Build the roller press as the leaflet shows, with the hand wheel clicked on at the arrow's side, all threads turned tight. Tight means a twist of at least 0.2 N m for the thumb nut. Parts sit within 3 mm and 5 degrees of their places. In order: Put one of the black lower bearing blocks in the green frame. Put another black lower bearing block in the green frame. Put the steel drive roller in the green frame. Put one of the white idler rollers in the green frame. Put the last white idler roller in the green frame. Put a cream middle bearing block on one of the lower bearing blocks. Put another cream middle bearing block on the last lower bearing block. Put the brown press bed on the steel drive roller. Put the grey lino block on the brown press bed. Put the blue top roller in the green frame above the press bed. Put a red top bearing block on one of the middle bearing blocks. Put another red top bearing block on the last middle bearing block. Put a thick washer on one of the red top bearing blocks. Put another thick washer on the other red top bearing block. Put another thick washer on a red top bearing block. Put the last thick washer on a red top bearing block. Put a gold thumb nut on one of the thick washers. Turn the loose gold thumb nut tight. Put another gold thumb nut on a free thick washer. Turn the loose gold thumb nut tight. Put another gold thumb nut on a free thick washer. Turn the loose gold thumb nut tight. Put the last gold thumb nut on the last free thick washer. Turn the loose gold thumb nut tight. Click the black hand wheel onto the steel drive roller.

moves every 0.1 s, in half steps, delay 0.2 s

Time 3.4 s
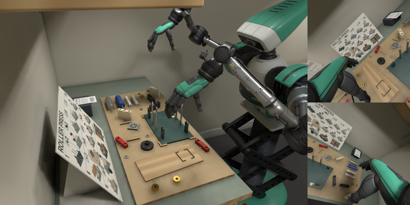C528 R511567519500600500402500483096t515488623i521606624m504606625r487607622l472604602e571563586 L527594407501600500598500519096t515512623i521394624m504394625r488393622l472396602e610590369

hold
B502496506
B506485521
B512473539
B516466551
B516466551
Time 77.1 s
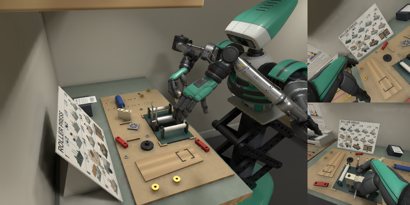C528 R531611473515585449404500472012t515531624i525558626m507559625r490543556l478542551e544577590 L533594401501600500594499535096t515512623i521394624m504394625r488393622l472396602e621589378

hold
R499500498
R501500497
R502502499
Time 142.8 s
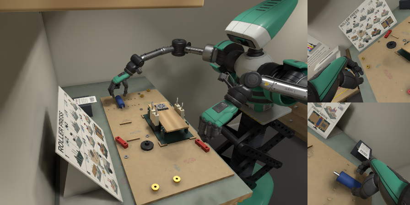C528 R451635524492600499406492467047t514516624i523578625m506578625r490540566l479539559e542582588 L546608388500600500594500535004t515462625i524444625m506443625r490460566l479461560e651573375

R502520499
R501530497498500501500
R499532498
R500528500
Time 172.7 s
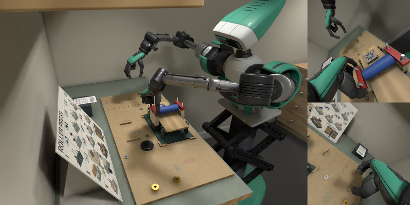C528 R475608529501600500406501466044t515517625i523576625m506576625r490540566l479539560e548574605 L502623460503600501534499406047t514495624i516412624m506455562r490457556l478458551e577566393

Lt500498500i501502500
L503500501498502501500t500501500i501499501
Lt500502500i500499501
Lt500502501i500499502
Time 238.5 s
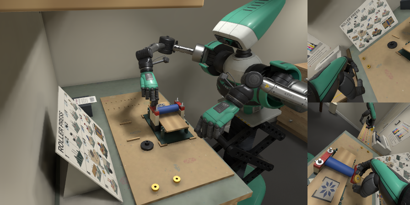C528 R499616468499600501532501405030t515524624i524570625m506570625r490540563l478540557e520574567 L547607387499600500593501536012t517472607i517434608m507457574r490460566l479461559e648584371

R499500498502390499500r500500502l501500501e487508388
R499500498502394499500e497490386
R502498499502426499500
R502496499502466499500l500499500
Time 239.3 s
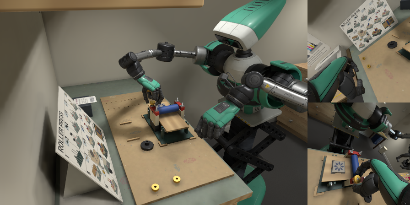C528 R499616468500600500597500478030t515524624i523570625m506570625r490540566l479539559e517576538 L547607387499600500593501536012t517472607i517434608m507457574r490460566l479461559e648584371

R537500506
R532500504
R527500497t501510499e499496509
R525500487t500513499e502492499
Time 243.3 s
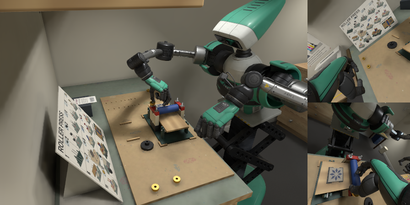C528 R508617467500600501597500477036t525519625i523570625m506570625r490540566l478539559e517576543 L547607388499600500593501536012t517472607i517434608m507457574r490460566l479461559e648584371

R481502482t491502500
R476502490t489497500
R476502504t489493501
R477502512t491489502
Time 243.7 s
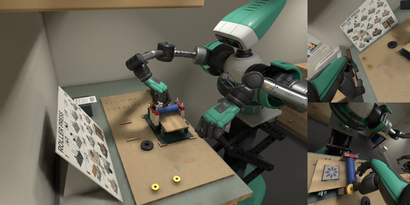C528 R506617463500600501597500477019t520536622i523570625m506570625r490540566l478539559e517577538 L547607387499600500593501536012t517472607i517434608m507457574r490460566l479461559e648584371

R483502520t495487503
R489502524t500484503
R498502527t504485503
R502502525t508486503e499494524
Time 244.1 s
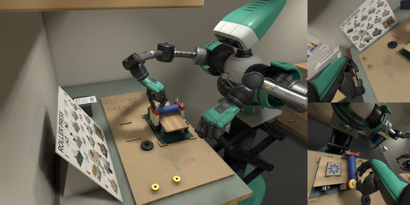C528 R503616464500600500597500478022t505532622i523570625m506570625r490540566l478539559e517577537 L547607387499600500593501536012t517472607i517434608m507457574r490460566l479461559e648584371

R486502519t513491502
R471500508t516499501
R476500499t511504500
Rt502507500
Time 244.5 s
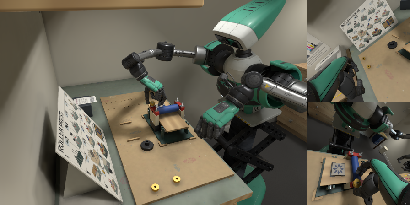C528 R501617468500600500597500477038t511516625i523570625m506570625r490540566l478539559e517576540 L547607387499600500593501536012t517472607i517434608m507457574r490460566l479461559e648584371

hold
Rt497505499
Rt499503499i500497500m500497500
Rt499508500i500492500m500492500
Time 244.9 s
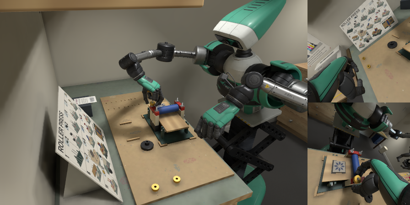C528 R499617468500600501597500477032t516523625i523570625m506570625r490540566l478539559e517577538 L547608387499600500593500536012t517472607i517434608m507457574r490460566l479461559e648584371

R499500498t500506500i500494500m500495500
Rt500509498i500496499m500497499r500500499
Rt502518494i499493497m499492496r500500497l501501498
Rt503527489i498487495m499487494
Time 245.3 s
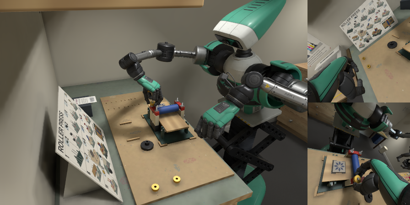C528 R499617468500600501597500477021t515528625i524564626m507565626r490540566l478539559e517577538 L547607387499600500593501536012t517472607i517434608m507457574r490460566l479461559e648584371

R500498500t502525490r500500497l501501497
Rt502525491i498487496m500486495r500500497
Rl500500498
Rt502525490m499486494r500500497l500500498
Rt502526489l500500498
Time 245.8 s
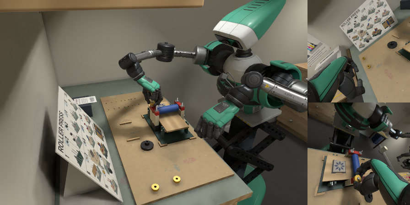C528 R499617468500600501597500477016t516532623i524563625m506564625r490540562l479540556e517577538 L547607387499600500593501536012t517472607i517434608m507457574r490460566l479461559e648584371

R500498500500504500500
R502498499500524500500t502529488i498486495m500485493r500501497l500501498
R502498499500546500500l500501498
R502498499500558500500l500501498e501496563
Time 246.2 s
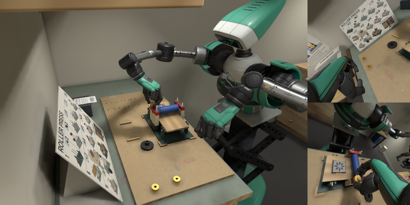C528 R499617468500600501597500475016t516532623i524562625m505564625r490540559l479540554e517577538 L547607387499600500593501536012t517472607i517434608m507457574r490460566l479461559e648584371

R502498499500562500500r500501499
R502498499500564500500
R502498499498566501500e510492570
R502498499498568501500r499501499
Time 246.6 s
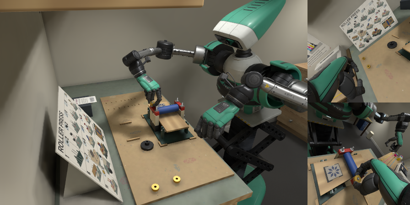C528 R499617468500600501578501438016t516532624i524562625m506564625r490542557l478541552e517576549 L547607387499600500593500536012t517472607i517434608m507457574r490460566l479461559e648584371

R502498499500568500500
R502500499500568500500e518478553
R500498500500568500500
R500498500498568501500
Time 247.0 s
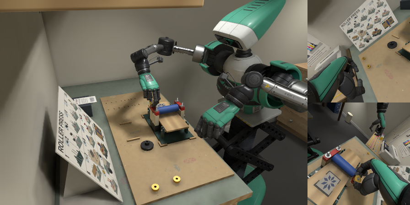C528 R499617468500600501541501409016t515532624i524561625m507564625r490542556l478541551e519575562 L547607387499600500593501536012t517472607i517434608m507457574r490460566l479461559e648584371

R499500498498568501500
R499498498500568500500
R499498498500568500500e517456510
R499498498500568500500
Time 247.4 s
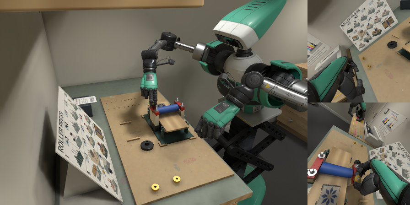C528 R499617468500600501493501400016t515532624i524561625m507564625r490542556l478541551e523569571 L547607387500600500593500536012t517472607i517434608m507457574r490460566l479461559e648584371

R499498498500570500500
R499498498500570500500
R499500498500568500500
R498500501500568500500e504462464
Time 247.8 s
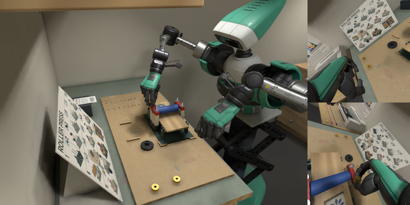C528 R499617467500600500447500415016t513532624i524561624m507564625r490542556l478541551e526561572 L547607387499600500593501536012t517472607i517434608m507457574r490460566l479461559e648584371

R498498501502570499500
R498498501503570501500t508529487m499483492
R496498502501570502500
R496498502500570500500t511529488i497489496m498482492e502472438
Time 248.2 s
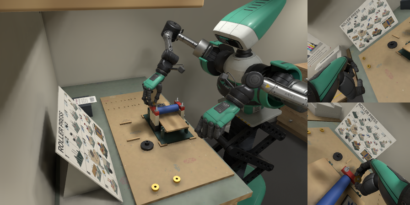C528 R499617467500600500414500449015t510532623i524560624m507565625r490542556l478541551e527554565 L547607387499600500593501536012t517472607i517434608m507457574r490460566l479461559e648584371

R498498501500566500500
R499498503502552499500t513530487i497490496
R499498503502536499500
R499498503500526500500t515530487
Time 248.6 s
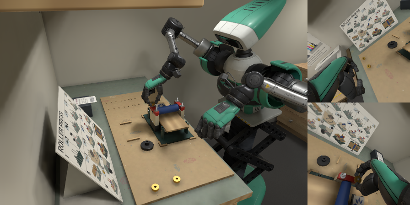C528 R499617466499600500400499493015t509532623i524559624m505564625r490542556l478541551e527548553 L547607387499600500593501536012t517472607i517434608m507457574r490460566l479461559e648584371

R498498505500524500500
R498498505500524500500
R501500502500494500500t516530487i497489496
R501500502500484500500
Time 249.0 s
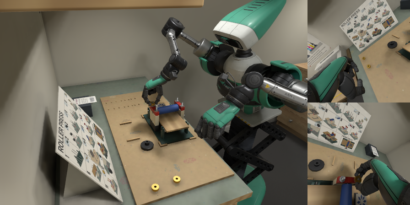C528 R499617466499600500400499510014t509532623i524559624m505564625r490542556l478541551e527548547 L547607387499600500593500536012t517472607i517434608m507457574r490460566l479461559e648584371

Rt517530486
hold
hold
R500500500500500500500
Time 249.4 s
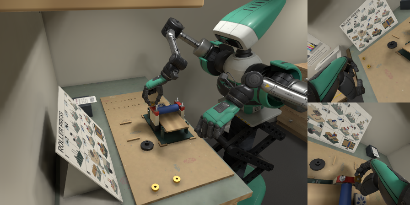C528 R499617466498600500400498506015t511532623i524560625m505564625r490542556l478541551e527548548 L547607387499600500593501536012t517472607i517434608m507457574r490460566l479461559e648584371

Rt515530487i497487495
hold
hold
R500500500500500500500
Rt515530486
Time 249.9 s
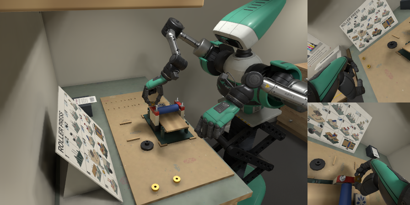C528 R499617466498600500400498506015t512532623i524560625m505564625r490542556l478541551e527548548 L547607387499600500593501536012t517472607i517434608m507457574r490460566l479461559e648584371

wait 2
Rt512523491i498490496m501487495
R500498500499502498500t504508498i499497499m500496499
R498498501499504498500t500499500i500501500m499500500
Rt500499500i500501500m499501500
Rt501499500i500502500m500502500
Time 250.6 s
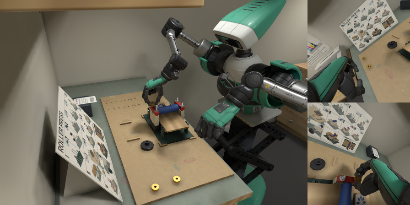C528 R499617466498600500400498505016t513532623i524560625m506565625r490542556l478541551e527548548 L547607387499600500593501536012t517472607i517434608m507457574r490460566l479461559e648584371

Rt501499500i500503500m500502500
Rt502494500i500507500m500505500r500499501l500499501
Rt503493500i499509500m501505499r500497503l500499504
Rm501503500r500498506l500499503
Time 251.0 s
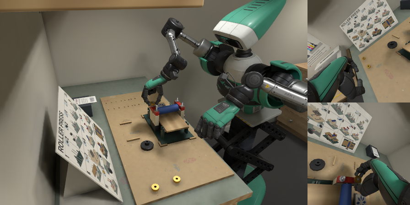C528 R499616466498600500400498506021t512529624i524562625m505567625r490542556l478541551e527548548 L547607387499600500593501536012t517472607i517434608m507457574r490460566l479461559e648584371

Rt502498501i499503501l501498504
Rt501501501l501499504
Rm501500500r500500502l501499504
Rr500500502
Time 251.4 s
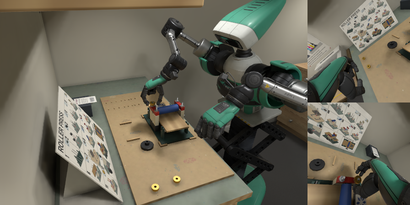C528 R499616466498600500400498507034t514522624i524571625m505571625r490540561l478540555e527548548 L547607387499600500593501536012t517472607i517434608m507457574r490460566l479461559e648584371

Rr500500502
R500496500r500500502l500500501
R501482502r500500502
R501470508500498500500t500498500i500502500m500502500
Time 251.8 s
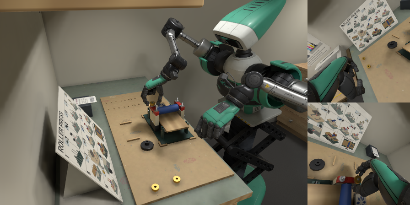C528 R499616466498600500400498507032t515523625i523570626m506571625r490540564l479539559e527548548 L547607387499600500593501536012t517472607i517434608m507457574r490460566l479461559e648584371

R498474542501492497500t500497500i500503500m500503500
R497488580501486497500m500502500
R495510606500480500500e519520622
R495526615500478500500e528534632
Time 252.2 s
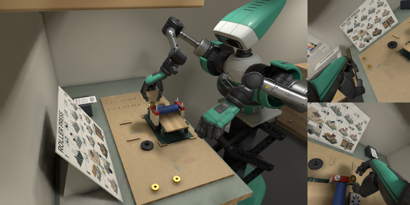C528 R499612472499600500400499503036t515522625i523573626m506573625r490540566l478539559e527547553 L547608387499600500593501536012t517472607i517434608m507457574r490460566l479461559e648584371

R496534617500478500500e537552634
R496534617500478500500e551568635
R497536616502478499500e560594631
R497534616501478497500
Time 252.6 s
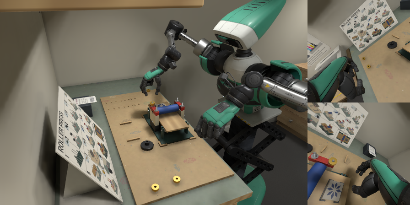C528 R497617495499600500401499487038t515521625i523573626m506573625r490540566l478539559e532554579 L547607387499600500593501536012t517472607i517434608m507457574r490460566l479461559e648584371

R494536618501478497500
R496536617500478500500
R496534617500478500500
R496536617502478499500
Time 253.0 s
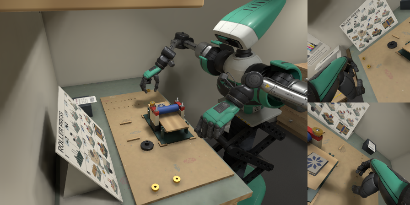C528 R497624517500600500404500473038t515521625i523573626m506573625r490540566l478539559e547575605 L547607387499600500593501536012t517472607i517434608m507457574r490460566l479461559e648584371

R494536618502478499500
R496536617502478499500
R496534617500478500500
R494532613500478500500e572540500
